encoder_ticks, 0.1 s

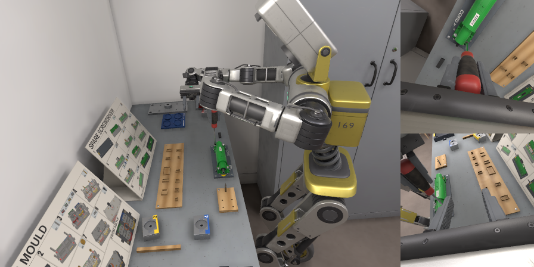R joints 72 33 -61 41 128 -99 -94, 544 -188 192, -21 86 -47, 97 24 0, 50. L joints 101 -11 -101 69 -76 82 28, 415 -127 174, 0 0 -100, 76 65 0, 29. Torso joints 392. Base. Camera 128 903 758, 28 -81 -52, -96 -29 -7
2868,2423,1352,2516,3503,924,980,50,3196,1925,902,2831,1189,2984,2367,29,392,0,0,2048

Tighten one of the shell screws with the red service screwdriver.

2869,2422,1352,2514,3503,923,979,50,3176,1926,920,2825,1165,3001,2014,22,392,0,0,2048
